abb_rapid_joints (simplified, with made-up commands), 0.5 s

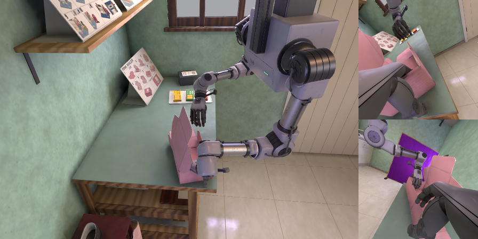R joints -31 32 129 77 -61 -51, 256 -184 890, -3 39 -92, 47 82 33, 52, tips 15 13 124, 24 80 125, 5 80 125, -14 81 122, -35 81 110. L joints -4 -6 106 33 -101 -85, 345 129 817, 0 -3 -100, 2 100 -3, 45, tips 15 -17 124, 23 -77 126, 5 -77 125, -13 -77 122, -34 -77 109. Torso joints 532. Base. Camera 553 811 1653, -13 -80 -58, -98 19 -4
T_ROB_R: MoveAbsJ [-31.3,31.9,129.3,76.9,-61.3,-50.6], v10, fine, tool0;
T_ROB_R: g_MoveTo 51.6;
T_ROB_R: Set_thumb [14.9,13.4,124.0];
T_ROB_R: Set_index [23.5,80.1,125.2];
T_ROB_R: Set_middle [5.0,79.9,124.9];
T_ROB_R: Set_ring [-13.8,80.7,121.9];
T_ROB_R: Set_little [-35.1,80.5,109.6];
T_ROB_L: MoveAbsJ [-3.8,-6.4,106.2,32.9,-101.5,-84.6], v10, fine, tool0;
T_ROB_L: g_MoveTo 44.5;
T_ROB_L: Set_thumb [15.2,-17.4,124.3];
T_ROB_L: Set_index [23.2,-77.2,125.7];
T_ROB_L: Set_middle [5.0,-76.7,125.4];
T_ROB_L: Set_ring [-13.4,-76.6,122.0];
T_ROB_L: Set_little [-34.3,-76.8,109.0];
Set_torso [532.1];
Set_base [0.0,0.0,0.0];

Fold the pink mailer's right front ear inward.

T_ROB_R: MoveAbsJ [-30.5,38.8,128.5,82.1,-63.5,-71.0], v60, fine, tool0;
T_ROB_R: g_MoveTo 51.8;
T_ROB_R: Set_thumb [15.0,13.3,124.0];
T_ROB_R: Set_index [23.7,80.3,125.2];
T_ROB_R: Set_middle [5.0,80.0,124.9];
T_ROB_R: Set_ring [-14.0,80.9,121.9];
T_ROB_R: Set_little [-35.4,80.6,109.6];
T_ROB_L: MoveAbsJ [-4.0,-6.8,104.9,29.7,-100.0,-85.6], v30, fine, tool0;
T_ROB_L: g_MoveTo 27.5;
T_ROB_L: Set_thumb [15.5,-17.0,124.1];
T_ROB_L: Set_index [22.2,-69.4,124.7];
T_ROB_L: Set_middle [5.0,-70.7,125.4];
T_ROB_L: Set_ring [-13.8,-76.4,122.0];
T_ROB_L: Set_little [-34.3,-76.9,108.9];
Set_torso [531.0];
